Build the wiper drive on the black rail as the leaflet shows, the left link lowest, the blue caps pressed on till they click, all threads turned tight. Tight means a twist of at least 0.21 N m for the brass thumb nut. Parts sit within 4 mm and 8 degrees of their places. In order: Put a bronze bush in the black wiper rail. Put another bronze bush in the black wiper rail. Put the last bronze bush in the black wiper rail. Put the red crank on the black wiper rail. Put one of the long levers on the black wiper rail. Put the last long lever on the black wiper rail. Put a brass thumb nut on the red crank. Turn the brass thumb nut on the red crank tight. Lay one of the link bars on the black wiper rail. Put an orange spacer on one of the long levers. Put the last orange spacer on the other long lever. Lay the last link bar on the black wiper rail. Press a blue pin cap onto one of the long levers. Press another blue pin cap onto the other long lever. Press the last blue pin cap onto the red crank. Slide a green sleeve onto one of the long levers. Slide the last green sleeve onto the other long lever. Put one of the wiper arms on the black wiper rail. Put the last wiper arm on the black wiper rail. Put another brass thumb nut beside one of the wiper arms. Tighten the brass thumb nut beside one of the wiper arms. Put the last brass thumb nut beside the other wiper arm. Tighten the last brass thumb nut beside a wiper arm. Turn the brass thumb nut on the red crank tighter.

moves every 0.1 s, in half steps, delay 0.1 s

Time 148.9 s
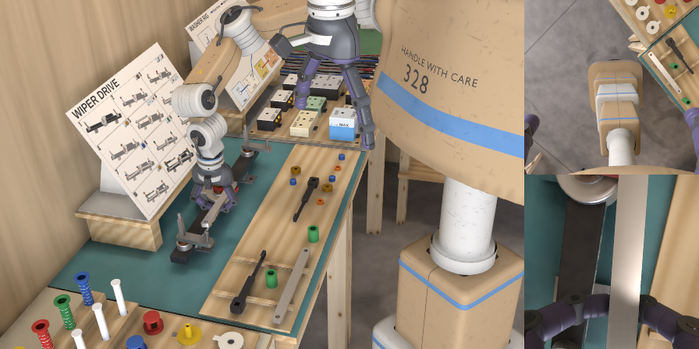C532 R460708542497599512598506480000t500494629i500504630e484608572 L519595436500600500446500584126t500575646i500426647e581525424

R504506498t500510493i500484489
R504504498
R504506500
R504506500
R504504500
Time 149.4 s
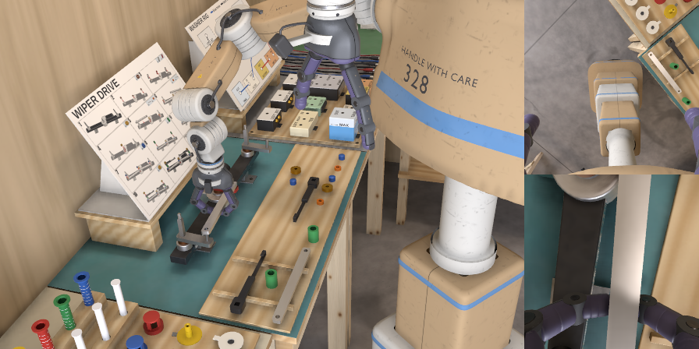C532 R460711542497599512598505480000t500494629i500504630e484609571 L519595436500600500446500584126t500575646i500426647e581525424

R502504498t500508495i500487492
R502506498
R502504498
R504502498
hold
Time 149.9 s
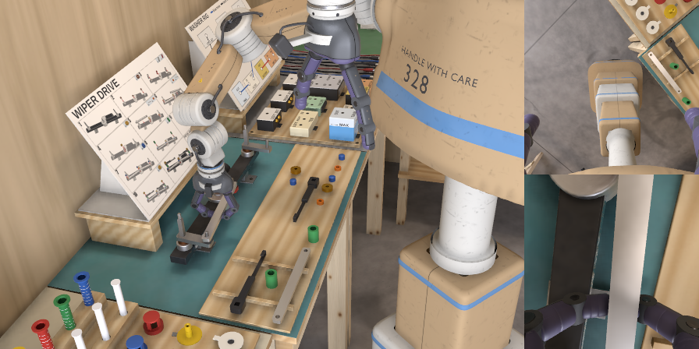C532 R460713542497599512598505480000t500493629i500504630e484611570 L519595436500600500446500584126t500575646i500426647e581525424

R504498500
hold
hold
R504496500498500500500
R504496498496500500500
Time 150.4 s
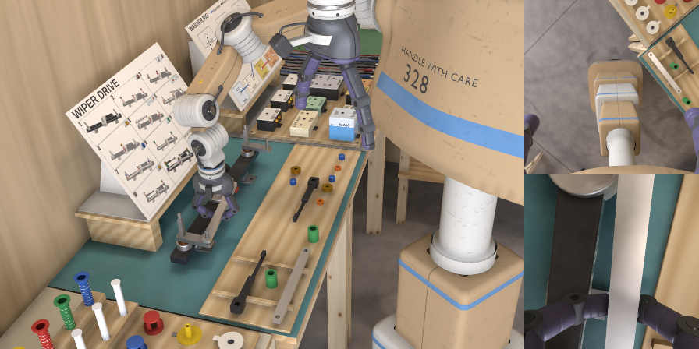C532 R460713541497599512598505480000t500493629i500504630e484611570 L519595436500600500446500584126t500575646i500426647e581525424

R506498498494502500500t500504496i500493494
R508498498492502498500t500495500i500505499
R508498498492502498500t500489501i500513501
R508496498492502498500t500489501i500513501
R508496498492502498500i500510501
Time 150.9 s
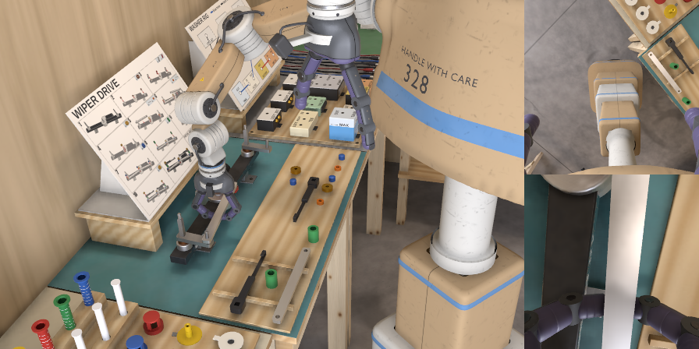C532 R461714541498600507598503479003t500489629i500508629e485611572 L519595436500600500446500584126t500575646i500426647e581525424

R508498498492502498500
R506498500494502500500
R506498500496502500500t500496500i500504500
Rt500494500i500507500
R504496498498500500500i500506500
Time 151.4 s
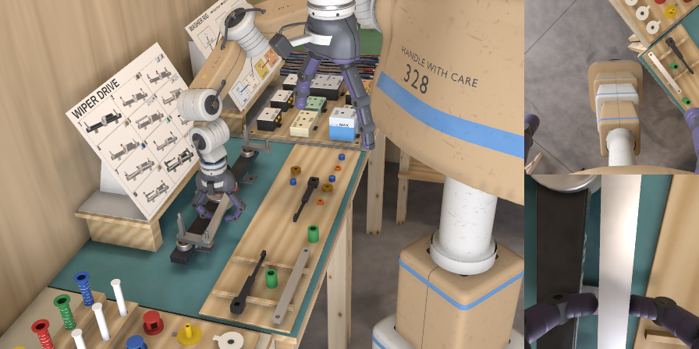C532 R462714541500600501597500477022t500480630i500519630e486610575 L519595436500600500446500584126t500575646i500426647e581525424

hold
hold
hold
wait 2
R502490500
R504480500
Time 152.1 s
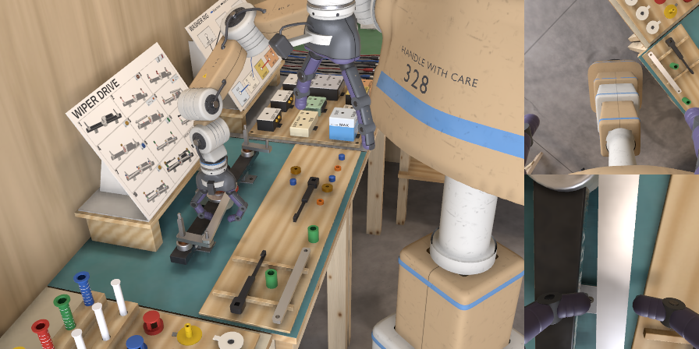C532 R462714541500600500597500477033t500475630i500525631e486610576 L519595436500600500446500584126t500575646i500426647e581525424

R504472498
R504466500
R504466500
R508470504500502500500
R519470515500506500500
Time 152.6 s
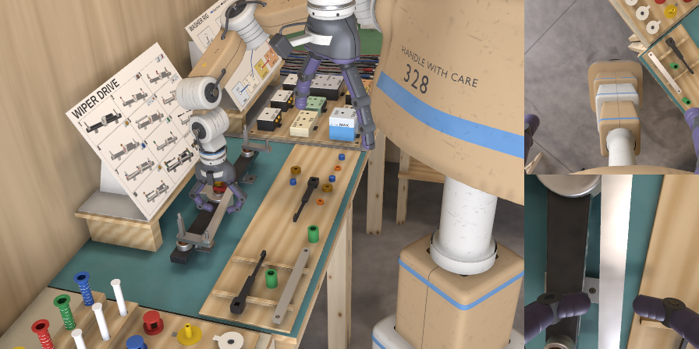C532 R462707541500600500597500477033t500475630i500525631e486607578 L519595436500600500446500584126t500575646i500426647e581525424

R537466530500512500500
R560472551500518498500
R579482569500524498500
R589490580500528500500
R591494580500528500500
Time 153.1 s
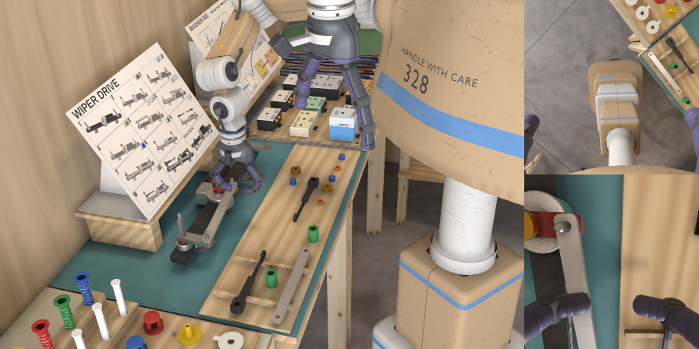C532 R476701553500600500593501462033t500475630i500525630e493600590 L519595436500600500446500584126t500575646i500426647e581525424

R589504580500528498500
R585514576498528498500
R587520576498528500500
R589520578500526500500t500502500
R587518580500526500500t500506499i500495498
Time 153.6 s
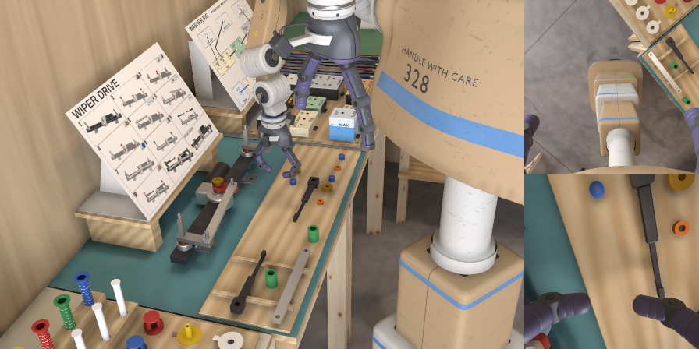C532 R499705574500600501580500439033t500475630i500525630e505589604 L519595436500600500446500584126t500575646i500426647e581525424

R587518578498528500500t500502500i500497500
R589518578498528502500t500505498i500492497
R587518578500528502500t500509496i500486494
R585520576500528500500t500500499i500497499
R585520574500526500500t500496502i500505503
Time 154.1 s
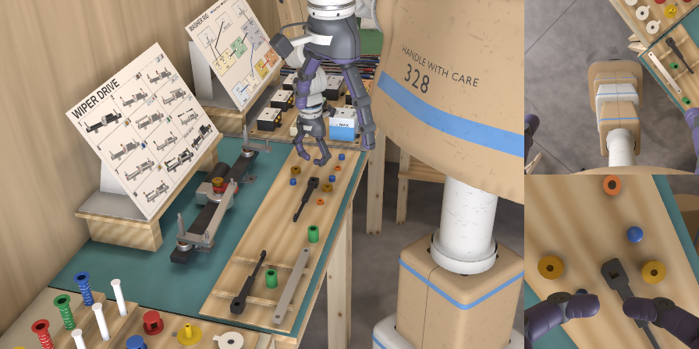C532 R522711595500600501562500421013t500484627i500514626e510586607 L519595436500600500446500584126t500575646i500426647e580525424

R575522567500522502500
R560522553500518502500t500497502
R543520534500514502500
R527514521500508502500
R514508509500504500500
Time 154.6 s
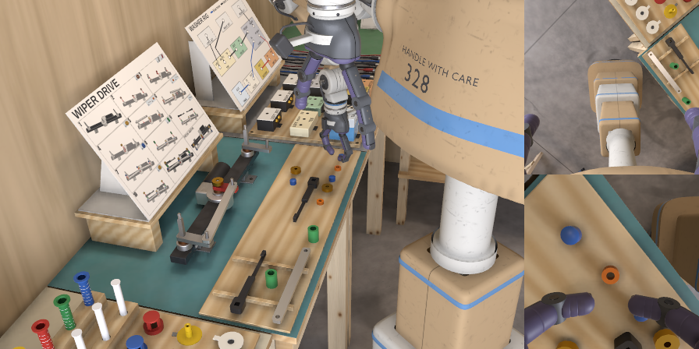C532 R538717609500600500547500412026t500478630i500521630e511597606 L519595436500600500446500584126t500575646i500426647e580525424

hold
hold
hold
R502496500
R502498500
R502508500
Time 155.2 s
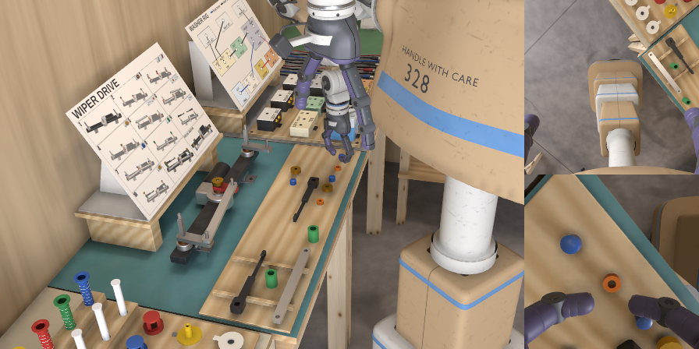C532 R538718610500600500546500411027t500478630i500521630e511599606 L519595436500600500446500584126t500575646i500426647e580525424

R504518498
R504532498
R502538500
R502530500
R502518498
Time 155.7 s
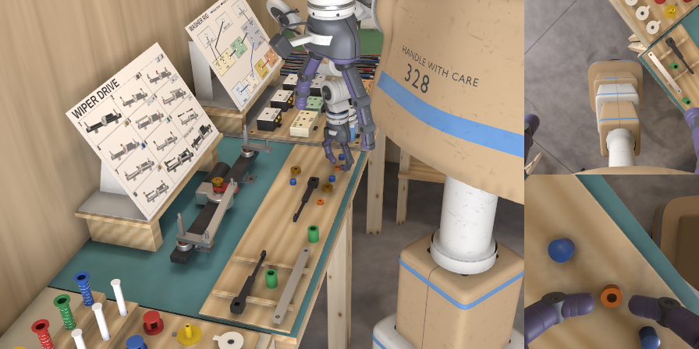C532 R538725610501600500546500411027t500478630i500521630e512606604 L519595436500600500446500584126t500575646i500426647e580525424

hold
R502500500
hold
Rt500506500i500495500
hold
hold
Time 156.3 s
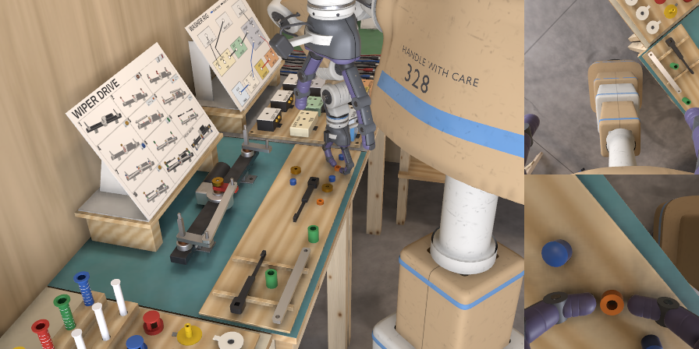C532 R538727610501600500546500411022t500481630i500519630e512608604 L519595436500600500446500584126t500575646i500426647e580525424

Rt500503500i500495500
Ri500495500
Rt500498500i500499500
Rt500500498i500496497
Rt500503497i500493495
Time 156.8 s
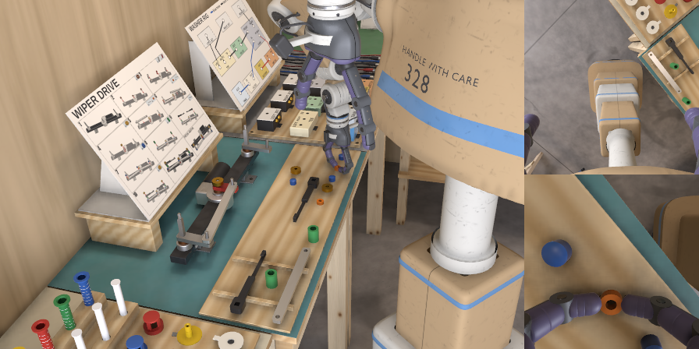C532 R538727610501600500546500411016t500483630i500515631e512608604 L519595436500600500446500584126t500575646i500426647e580525424

Rt500505497i500492496
Rt500506498i500492497
Rt500506498
Rt500506498i500492497
Ri500491496
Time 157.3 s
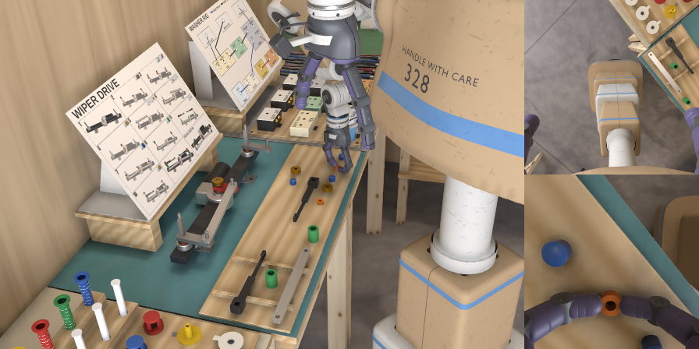C532 R538727610501600500546500411013t500485629i500514630e512608604 L519595436500600500446500584126t500575646i500426647e580525424

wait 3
R502498500
hold
hold
R502486498
R498472500
R484452501500504502500
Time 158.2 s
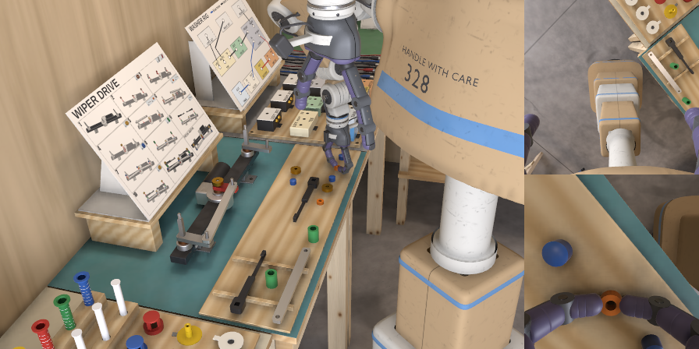C532 R538726610501600500546500411013t500485629i500514630e512607604 L519595436500600500446500584126t500575646i500426647e580525424

R466440503500510502500
R438434507500516500500
R411432512498522500500
R399432514498524498500
R401434512500524498500
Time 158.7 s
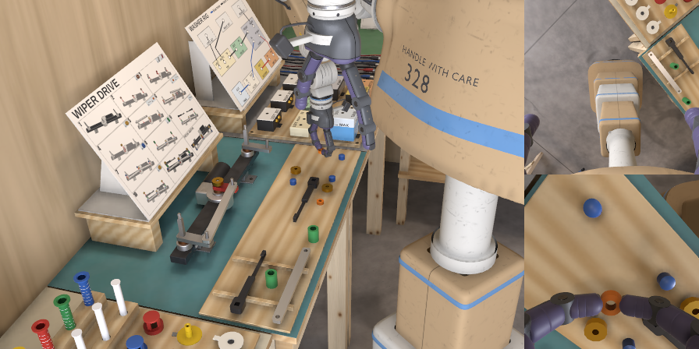C532 R525712612500600500536500407013t500485629i500514630e510587607 L519595436500600500446500584126t500575646i500426647e580525424

R401432512500524500500
R401436512500524500500
R411456512500522500500
R426478509500518500500
R450498506500512500500
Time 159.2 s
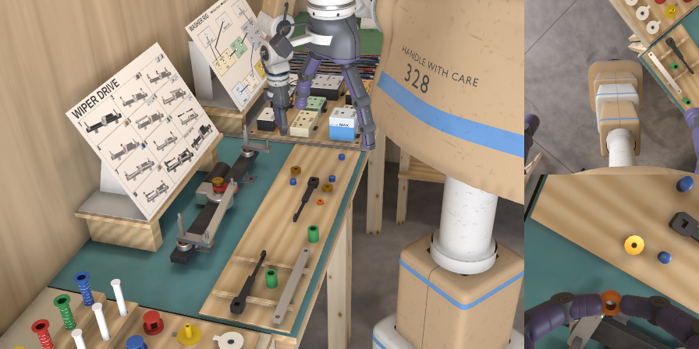C532 R499696615500600500515500401013t500485629i500514630e513571607 L519595436500600500446500584126t500575646i500426647e580525424

R470506503500508500500
R488506499
hold
R502496498
hold
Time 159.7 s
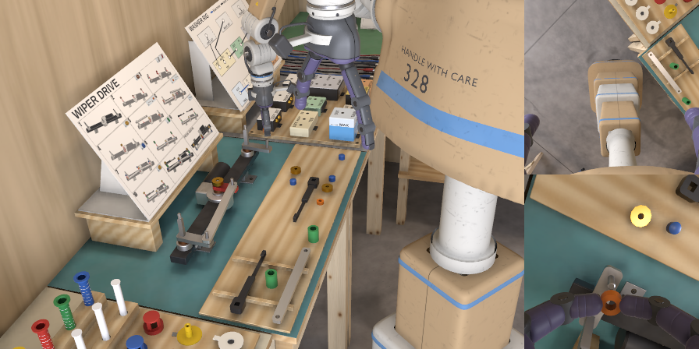C532 R491697616501600500509500400013t500485629i500514630e511574607 L519595436500600500446500584126t500575646i500426647e581525424

R502498500
R504506500500500502500
R504514500502500504500
R506520500502500506500
R506522498502500506500
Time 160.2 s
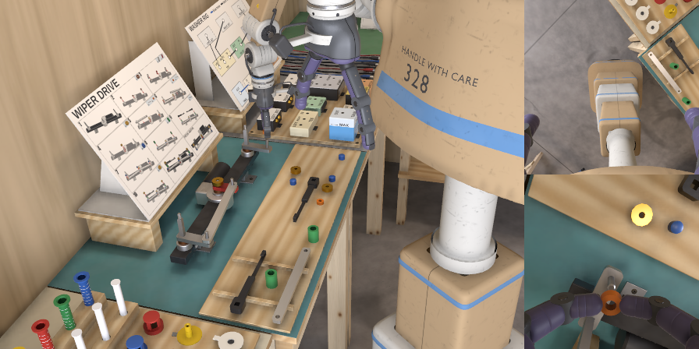C532 R490699616499600500509501400013t500485629i500514630e511576607 L519595436500600500446500584126t500575646i500426647e581525424

R504520498502500504500
R502514500
R502512500
R502508500
hold
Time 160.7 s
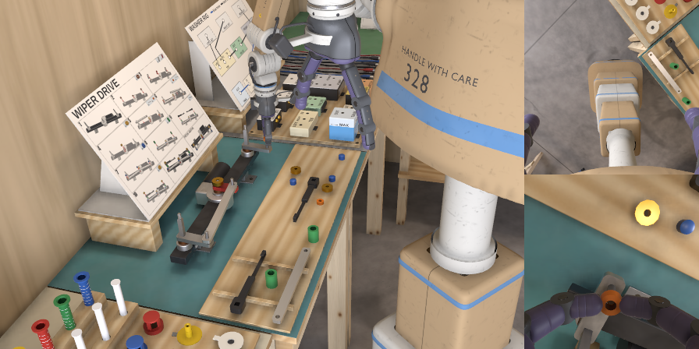C532 R490705616497600501509502400013t500485629i500514630e510580607 L519595436500600500446500584126t500575646i500426647e581525424

hold
R504498498
hold
hold
R502502500
R502506500
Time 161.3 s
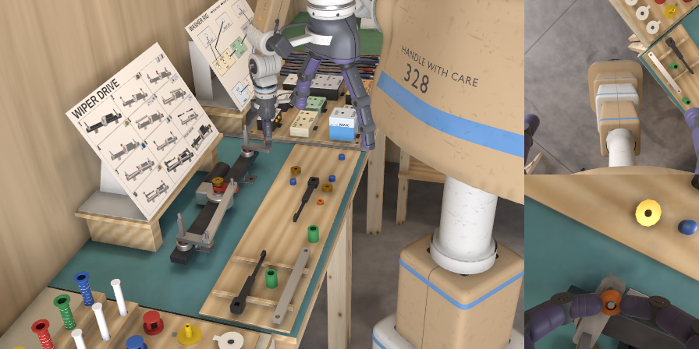C532 R491705616497600502509502400013t500485629i500514630e509581606 L519595436500600500446500584126t500575646i500426647e581525424

R502512500
R502514498
R502514498
R502510500
R502504500
